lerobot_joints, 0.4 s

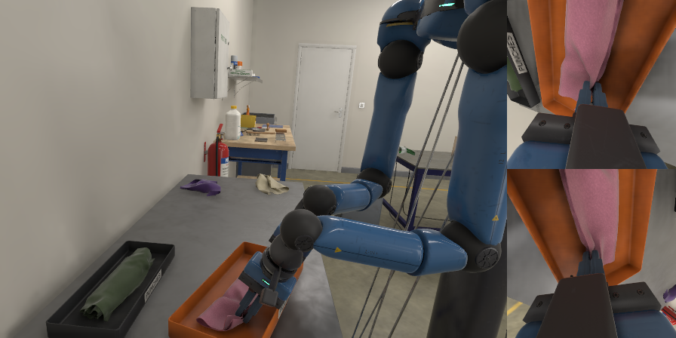R joints -52 4 96 -24 -90 -22, 404 58 26, 41 -13 -90, 86 -27 43, 5. L joints 8 -11 111 11 -77 -115, 458 227 27, 42 -13 -90, -86 27 -43, 9. Torso joints 756. Base. Camera 422 786 469, 6 -97 -24, -100 -8 5
{"right_j1.pos": -52.5, "right_j2.pos": 3.9, "right_j3.pos": 95.9, "right_j4.pos": -23.9, "right_j5.pos": -90.3, "right_j6.pos": -22.4, "right_grip.pos": 5, "left_j1.pos": 7.9, "left_j2.pos": -10.8, "left_j3.pos": 111.4, "left_j4.pos": 10.7, "left_j5.pos": -77.1, "left_j6.pos": -115.2, "left_grip.pos": 9, "t1.pos": 755.8, "forward.pos": 0.0, "left.pos": 0.0, "turn_left.pos": 0.0}

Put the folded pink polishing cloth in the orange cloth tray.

{"right_j1.pos": -51.1, "right_j2.pos": 4.4, "right_j3.pos": 96.2, "right_j4.pos": -20.9, "right_j5.pos": -91.8, "right_j6.pos": -23.4, "right_grip.pos": 17, "left_j1.pos": 7.3, "left_j2.pos": -9.5, "left_j3.pos": 111.0, "left_j4.pos": 9.1, "left_j5.pos": -80.6, "left_j6.pos": -114.8, "left_grip.pos": 17, "t1.pos": 755.9, "forward.pos": 0.0, "left.pos": 0.1, "turn_left.pos": 0.0}
